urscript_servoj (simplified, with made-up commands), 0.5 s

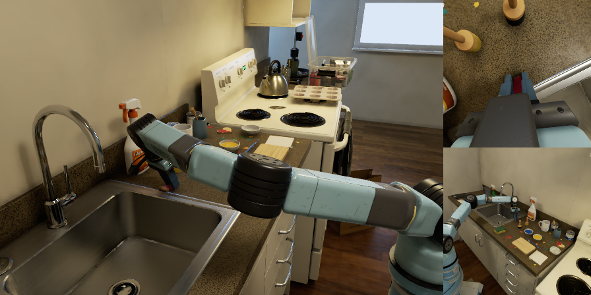R joints 94 -72 98 72 49 83 81, 692 552 933, 17 -34 -93, -90 -44 -1, 22. Camera -332 780 1507, 85 -34 -40, -37 -93 -1
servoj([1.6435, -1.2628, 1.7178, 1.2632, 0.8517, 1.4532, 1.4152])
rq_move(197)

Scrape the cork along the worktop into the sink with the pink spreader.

servoj([1.6080, -1.2668, 1.7158, 1.2454, 0.8530, 1.4782, 1.4602])
rq_move(255)
